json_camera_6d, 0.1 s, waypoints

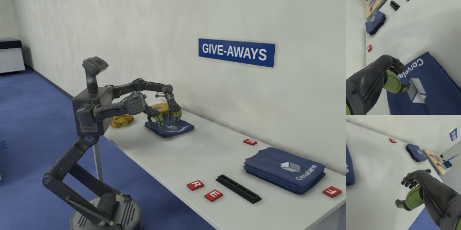R -105 66 1790, 12 94 32, 96 -3 -30, 50, tips 15 14 124, 21 79 125, 4 79 126, -13 80 122, -28 81 109. L -3 30 2058, -5 90 44, -58 -38 72, 35, tips 15 -22 124, 21 -72 125, 4 -72 125, -12 -72 122, -28 -74 109. Base. Camera 828, -3 -94 -34
{"right": {"position": [-0.105, 0.066, 1.790], "rotation": [0.269, -0.344, 0.900, 0.955, -0.026, -0.295], "gripper": 0.050, "thumb": [0.015, 0.014, 0.124], "index": [0.021, 0.079, 0.125], "middle": [0.004, 0.079, 0.126], "ring": [-0.013, 0.080, 0.122], "little": [-0.028, 0.081, 0.109]}, "left": {"position": [-0.003, 0.030, 2.058], "rotation": [-0.811, 0.215, -0.544, -0.582, -0.384, 0.717], "gripper": 0.035, "thumb": [0.015, -0.022, 0.124], "index": [0.021, -0.072, 0.125], "middle": [0.004, -0.072, 0.125], "ring": [-0.012, -0.072, 0.122], "little": [-0.028, -0.074, 0.109]}, "base": [0.000, 0.000, 0.000]}

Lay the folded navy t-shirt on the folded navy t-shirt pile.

{"right": {"position": [-0.106, 0.066, 1.790], "rotation": [0.278, -0.343, 0.897, 0.953, -0.021, -0.304], "gripper": 0.049, "thumb": [0.015, 0.014, 0.124], "index": [0.021, 0.078, 0.125], "middle": [0.004, 0.079, 0.126], "ring": [-0.013, 0.080, 0.122], "little": [-0.028, 0.081, 0.109]}, "left": {"position": [-0.004, 0.030, 2.058], "rotation": [-0.812, 0.215, -0.542, -0.581, -0.386, 0.717], "gripper": 0.035, "thumb": [0.015, -0.021, 0.124], "index": [0.021, -0.072, 0.125], "middle": [0.004, -0.072, 0.125], "ring": [-0.012, -0.072, 0.122], "little": [-0.028, -0.074, 0.109]}, "base": [0.015, -0.026, -0.023]}
